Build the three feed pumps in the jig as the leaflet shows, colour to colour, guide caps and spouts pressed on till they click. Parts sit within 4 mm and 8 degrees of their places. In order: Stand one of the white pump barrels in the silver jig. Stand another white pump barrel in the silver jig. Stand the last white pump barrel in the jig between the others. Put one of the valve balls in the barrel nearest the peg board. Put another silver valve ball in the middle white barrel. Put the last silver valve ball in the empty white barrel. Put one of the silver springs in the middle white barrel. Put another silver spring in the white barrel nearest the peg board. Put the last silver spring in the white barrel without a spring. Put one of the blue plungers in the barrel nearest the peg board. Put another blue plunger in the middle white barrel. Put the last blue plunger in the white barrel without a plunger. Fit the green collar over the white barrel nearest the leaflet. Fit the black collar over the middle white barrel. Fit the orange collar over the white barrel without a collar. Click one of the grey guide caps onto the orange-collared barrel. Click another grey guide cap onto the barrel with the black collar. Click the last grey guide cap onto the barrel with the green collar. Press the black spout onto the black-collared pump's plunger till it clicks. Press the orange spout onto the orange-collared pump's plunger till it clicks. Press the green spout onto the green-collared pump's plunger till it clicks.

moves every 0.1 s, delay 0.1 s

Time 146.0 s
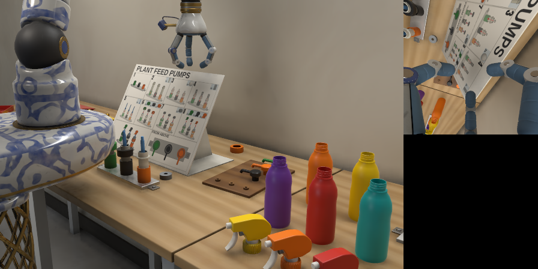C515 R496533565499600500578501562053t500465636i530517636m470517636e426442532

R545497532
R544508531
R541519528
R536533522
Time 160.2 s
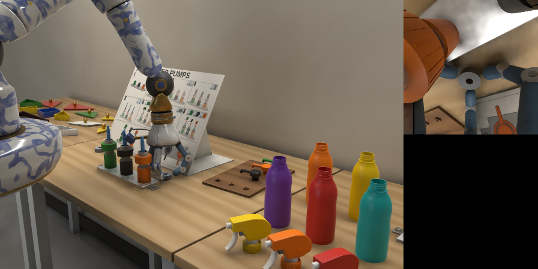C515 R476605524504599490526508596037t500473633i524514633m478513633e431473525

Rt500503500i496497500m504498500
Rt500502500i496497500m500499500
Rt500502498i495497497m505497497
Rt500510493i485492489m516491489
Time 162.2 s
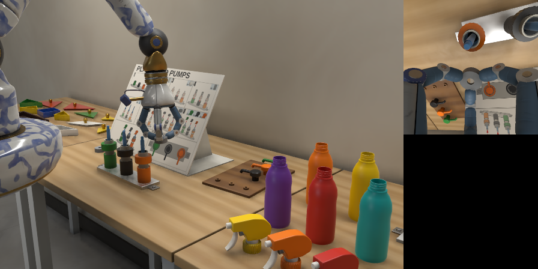C515 R474576520506599489495512599027t500478632i519511632m481510632e419454516

R483470487497483501500t500511494e479477478
R478476486498485501500e479479478
R479484487498489501500
R484490490498493501500
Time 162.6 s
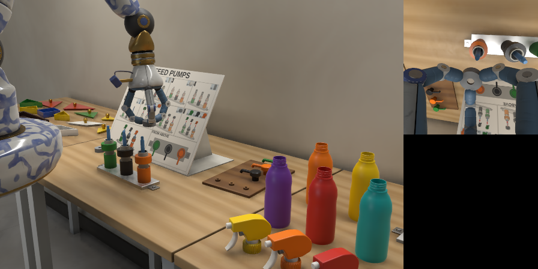C515 R466564515508599487471514595027t500479632i519511632m481510632e410444506

R492496495t500509495i487491490m514493491
R497499498499499501500t500506497i490492493m511495494
hold
hold
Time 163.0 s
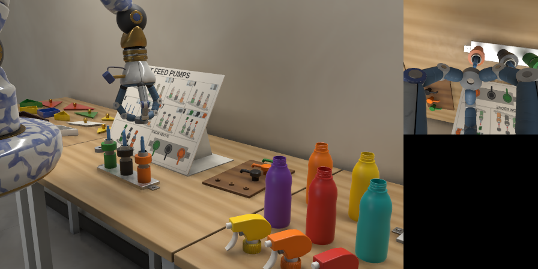C515 R463563513507599486467516593027t500478632i519511632m481510632e407441503

R500510500m511496494
R500519500
R500523500499500500500
R499521500
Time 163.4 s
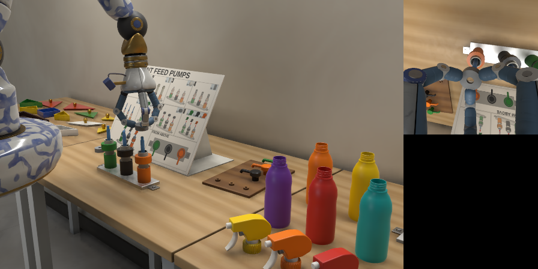C515 R463568513507599486467516593027t500478632i520510632m481510632e409443505

R499517500t500506496i490494493m510497494
R500514500
R500517500
R500520500
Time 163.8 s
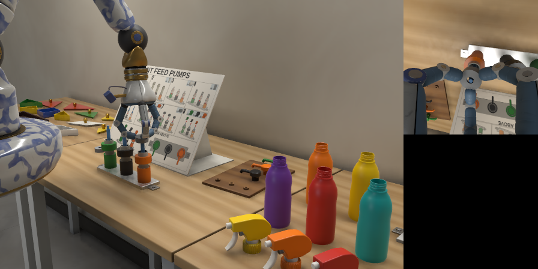C515 R463575513507599485467517593027t500478632i520510632m482510631e412447510

R500520500
R500516500
R500513500
R500512500
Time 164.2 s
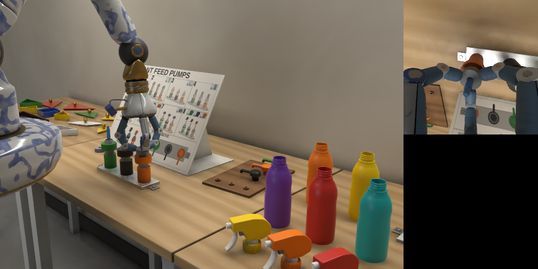C515 R463583513507599485467517593028t500478632i520510632m482510631e417451514

R500512500t500508496i487493492m511495494
R500515500t500512495i482491488m517490488
R500514500t500518491i474487480m524486480
Rt500520491i471485475m528484475
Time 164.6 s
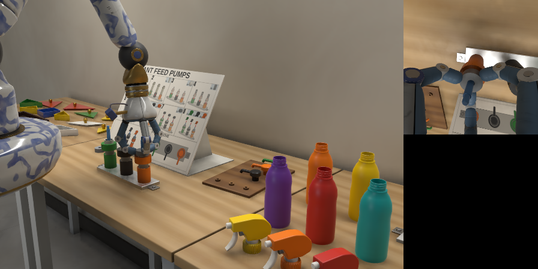C515 R463585513508599485467517593029t500478627i521511631m481511630e419453515

R500506500
R499500500
R500497500t500520490
R500496500
